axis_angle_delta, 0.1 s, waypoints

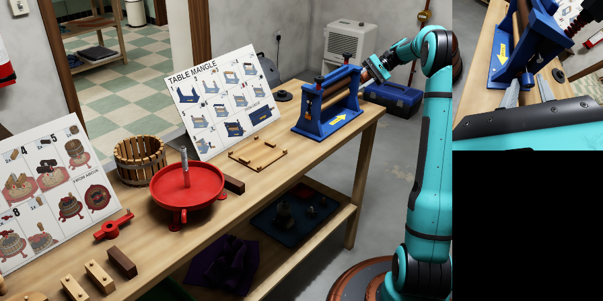R 583 -468 99, 38 81 -44, 75 0 66, 36. Base. Camera -119 894 765, 61 -57 -55, -70 -71 -4

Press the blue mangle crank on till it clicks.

position: 0.0 -0.1 0.0; rotation: -0.49 -0.81 -0.32 0.1; gripper: 0.0
base: 0.0 0.0 0.0
